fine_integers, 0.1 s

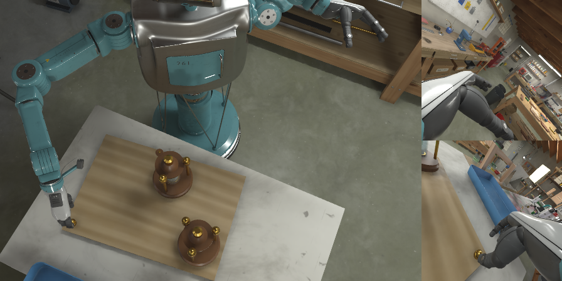R 602 -460 96, 0 1 -100, 100 -3 0, 30, tips 15 15 124, 16 77 125, 7 44 74. L 382 423 499, 96 22 -15, 25 -94 23, 96, tips 15 12 123, 21 -106 124, 4 -106 125. Camera 1025 -99 1437, -41 7 -91, 16 99 0
60151,-46003,9636,-22471,-21862,-11,2988,1501,1547,12426,1567,7718,12525,657,4353,7395,38212,42318,49936,23170,5354,20418,9600,1512,1193,12311,2122,-10563,12425,407,-10616,12531

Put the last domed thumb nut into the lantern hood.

60471,-47555,7565,-22835,-21631,30,2954,1446,1555,12431,1608,7686,12545,620,4334,7355,38198,42327,49947,23170,5373,20430,9600,1511,1191,12312,2123,-10560,12426,407,-10614,12531
